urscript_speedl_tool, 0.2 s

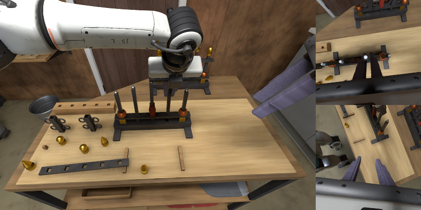R 238 240 236, -30 94 16, 46 0 89, 47. L 39 331 382, -2 91 42, 100 0 4, 12. Base. Head -3 46. Camera 531, 0 72 70, 100 0 0

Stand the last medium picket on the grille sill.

speedl(in_tool([0.000, 0.000, 0.000, 0.00, 0.00, 0.00]), a=5) # right
rq_move(161) # right
speedl(in_tool([-0.011, 0.000, 0.020, 0.00, 0.00, 0.00]), a=5) # left
rq_move(255) # left
set_base([0.000, 0.000, 0.00])
set_head([0.00, 0.00])
